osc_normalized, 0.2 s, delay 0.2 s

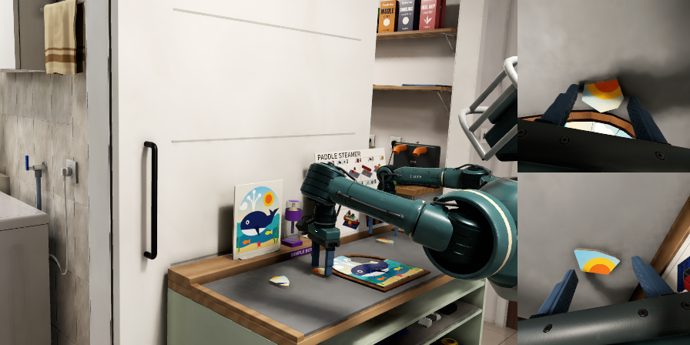R 632 -301 52, 1 -1 -100, 80 60 0, 77. L 524 122 33, 0 0 -100, 95 -31 0, 70. Base. Camera -465 1180 520, 76 -63 -15, -63 -78 4

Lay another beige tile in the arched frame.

[0.000, 0.000, 0.000, 0.000, 0.000, 0.000, -0.40, 0.000, 0.000, 0.000, 0.000, 0.000, 0.000, 0.04, 0.000, 0.000, 0.000]
